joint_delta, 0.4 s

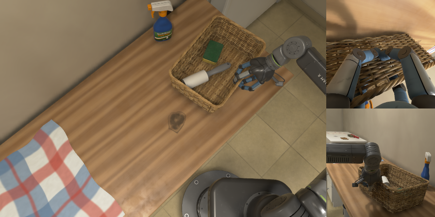R joints 54 80 89 89 134 -80 102, 510 81 75, -19 55 -82, -29 76 58, 11, tips 0 -11 148, 7 0 139, -7 16 142, -16 3 142. Camera 82 369 1048, 30 1 -95, 4 -100 0

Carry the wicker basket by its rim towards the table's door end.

R504502502503500503496518t500489498i508500500m500508499r492500499
